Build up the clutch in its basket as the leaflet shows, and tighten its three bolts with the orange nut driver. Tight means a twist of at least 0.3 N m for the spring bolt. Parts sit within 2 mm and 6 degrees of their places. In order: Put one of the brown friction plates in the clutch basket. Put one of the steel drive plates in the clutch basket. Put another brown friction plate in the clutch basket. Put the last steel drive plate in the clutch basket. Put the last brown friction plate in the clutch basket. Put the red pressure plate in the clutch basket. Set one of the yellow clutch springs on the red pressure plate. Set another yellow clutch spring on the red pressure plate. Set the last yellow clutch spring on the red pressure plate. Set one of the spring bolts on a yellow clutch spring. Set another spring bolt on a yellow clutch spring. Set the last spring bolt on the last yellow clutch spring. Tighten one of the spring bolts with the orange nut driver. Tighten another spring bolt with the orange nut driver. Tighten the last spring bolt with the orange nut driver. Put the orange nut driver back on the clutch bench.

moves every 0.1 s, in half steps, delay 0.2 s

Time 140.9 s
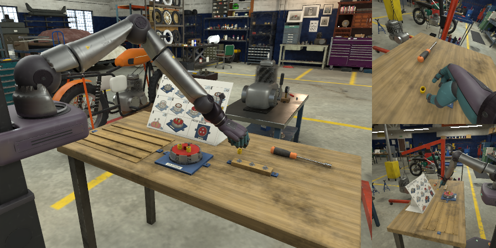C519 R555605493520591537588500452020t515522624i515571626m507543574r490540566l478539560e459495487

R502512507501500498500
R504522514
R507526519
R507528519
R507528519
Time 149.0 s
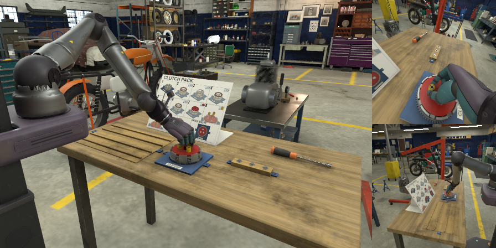C519 R503603490523590536585499447006t516532624i516560626m507545563r490543555l478542551e414493511

R501500496
R503500497
hold
hold
hold
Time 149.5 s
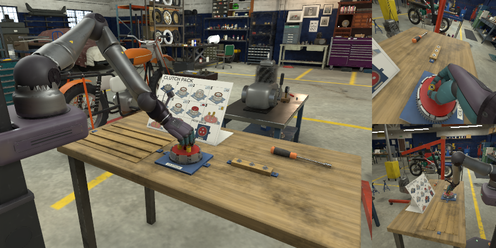C519 R504603490523590536585499447006t516532624i516560626m507545563r490543555l478542551e414493511

Rt501507498i501492498
Rt500502499i500497499
Rt500499500i500501500
Rt500497500i500503500
Rt500495500i500505500
Rt500493500i499509499m500498503r500498504l501498503
Rt500497500i499506499m500499503l500499503
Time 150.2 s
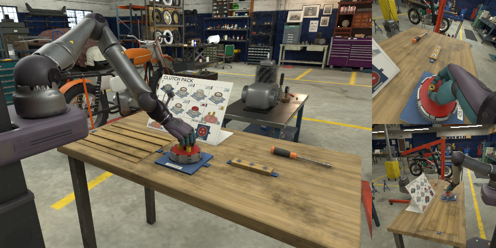C519 R504603490523590536585499447009t515529624i516562626m507545563r490543555l478542551e415493511

Ri499502500m499499508r500498507l501498505
Rm499499507r500500504l500499503
R499496498i500499500m500500506r500500502
R499492498m500500503r500500502l500500502
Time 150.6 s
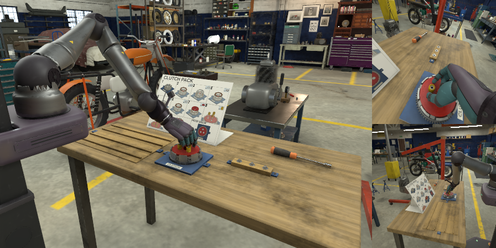C519 R504603490523590536585499447016t515525624i515569626m506543569r490541561l479540555e415493511

R499484498m500500502
R501474498m500500502r500500502e489482495
R501462498r500500502l500500502e487470488
R501454498e487458481
